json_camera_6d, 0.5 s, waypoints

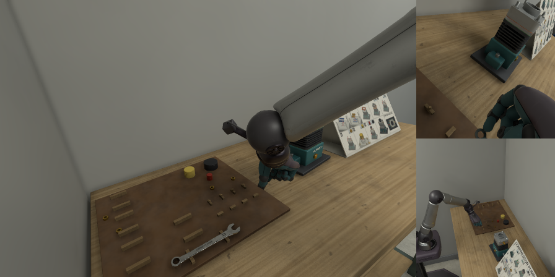R 158 122 542, -6 86 51, 67 -35 66, 3, tips 18 33 107, 18 57 109, 7 44 67, -10 41 60, -21 41 54. Base. Camera 417, -9 -91 -40
{"arm": {"position": [0.158, 0.122, 0.542], "rotation": [-0.741, -0.378, 0.555, 0.669, -0.346, 0.658], "gripper": 0.003, "thumb": [0.018, 0.033, 0.107], "index": [0.018, 0.057, 0.109], "middle": [0.007, 0.044, 0.067], "ring": [-0.010, 0.041, 0.060], "little": [-0.021, 0.041, 0.054]}, "base": [0.000, 0.000, 0.000]}

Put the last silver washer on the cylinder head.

{"arm": {"position": [0.259, -0.038, 0.628], "rotation": [-0.469, -0.483, 0.740, 0.883, -0.253, 0.394], "gripper": 0.000, "thumb": [0.018, 0.035, 0.106], "index": [0.019, 0.053, 0.106], "middle": [0.007, 0.044, 0.067], "ring": [-0.010, 0.041, 0.060], "little": [-0.021, 0.040, 0.054]}, "base": [0.000, 0.000, 0.000]}
